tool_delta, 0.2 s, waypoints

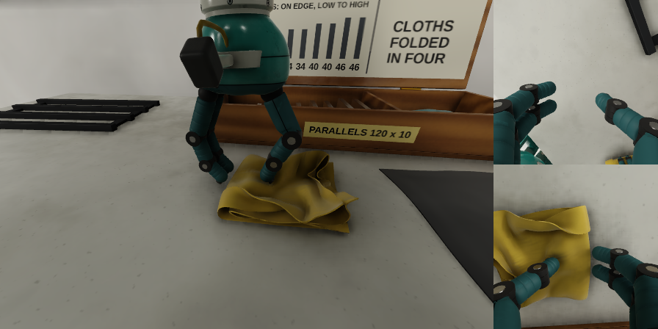R -2 125 209, 4 100 -1, -97 4 25, 36, tips 0 -27 145, 12 26 147, -12 26 146. L -340 -2 255, -1 100 -1, 62 2 79, 44, tips 0 31 146, 12 -30 147, -12 -29 147. Base. Head 8 30. Camera 154, 0 50 87, 100 0 0

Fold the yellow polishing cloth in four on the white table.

R500500505499500500499t500501500i500501500m500500500 L500500500500500500499t500501500i500500500m500500500 B500500500
